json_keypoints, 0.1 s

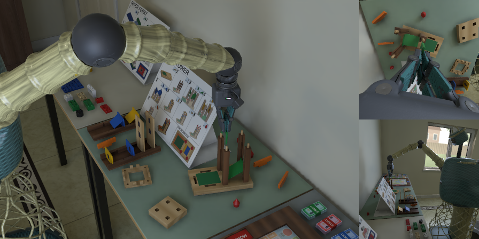R 809 -345 256, 1 1 -100, -97 23 -1, 4. Base. Camera 216 -1400 1140, 31 75 -58, 92 -39 -2
{"arm": {"points": [808.4, -345.5, 376.4, 821.1, -347.3, 256.4, 797.4, -341.8, 256.3]}, "base": [0.0, 0.0, 0.000]}

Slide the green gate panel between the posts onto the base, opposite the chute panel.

{"arm": {"points": [808.4, -345.1, 371.9, 819.0, -346.4, 252.0, 799.6, -341.8, 251.9]}}
